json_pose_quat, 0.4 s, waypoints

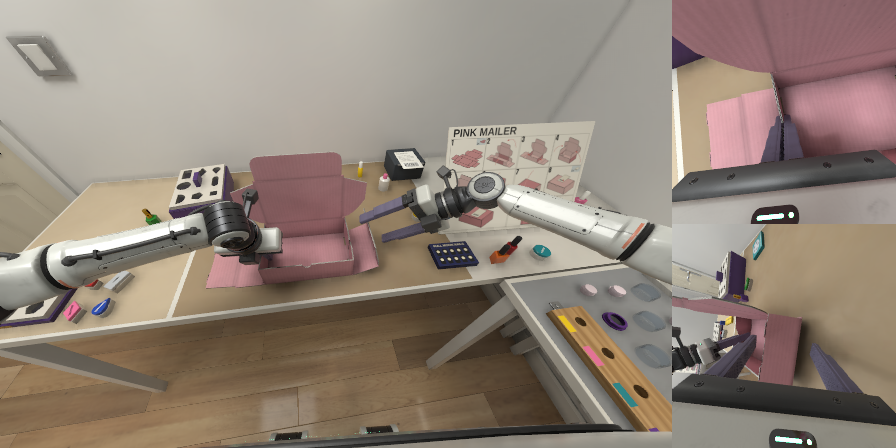R 542 -133 878, 20 76 -61, 4 -63 -77, 100. L 512 164 819, 41 2 -91, 3 -100 -1, 3. Base. Head -3 47. Camera 146 -5 1322, 68 -4 -73, -5 -100 0
{"right": {"position": [0.542, -0.133, 0.878], "rotation": [0.428, -0.898, 0.026, -0.099], "gripper": 0.100}, "left": {"position": [0.512, 0.164, 0.819], "rotation": [0.007, -0.978, -0.012, -0.208], "gripper": 0.003}, "base": [0.000, 0.000, 0.000], "head": [-0.054, 0.819]}

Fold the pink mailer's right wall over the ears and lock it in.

{"right": {"position": [0.542, -0.135, 0.863], "rotation": [0.438, -0.893, 0.026, -0.097]}, "left": {"position": [0.511, 0.163, 0.801], "rotation": [0.007, -0.980, -0.005, -0.201], "gripper": 0.000}, "head": [-0.052, 0.820]}
